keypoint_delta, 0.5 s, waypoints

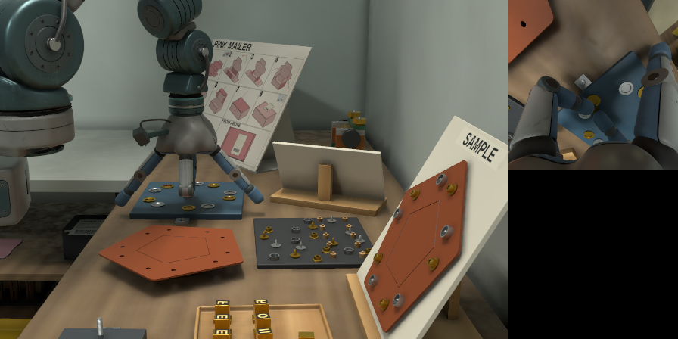R -113 336 1042, 0 100 0, -4 0 100, 6, tips 0 -12 128, 116 0 145, 0 13 127, -119 0 143. Base. Camera 358, 0 26 97, 100 0 0

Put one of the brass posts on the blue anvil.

R500515500499500504500500495t500501499i500500500m500499499r500500500 B500500500
